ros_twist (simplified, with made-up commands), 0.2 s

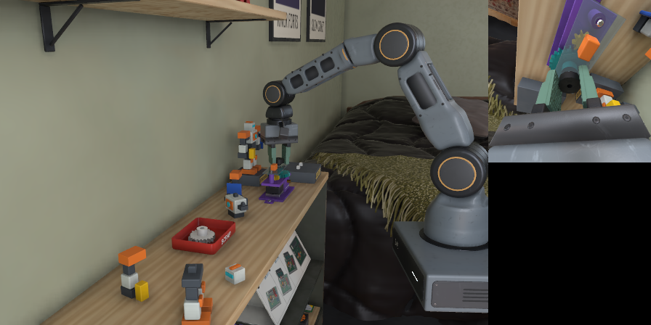R 494 -245 99, 0 1 -100, 94 33 0, 27. Camera 460 1000 414, 10 -96 -25, -99 -10 -2

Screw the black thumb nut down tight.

twist: {linear: {x: -0.002, y: -0.001, z: 0.000}, angular: {x: -0.02, y: -0.02, z: -0.69}}
gripper: {position: 0.000}
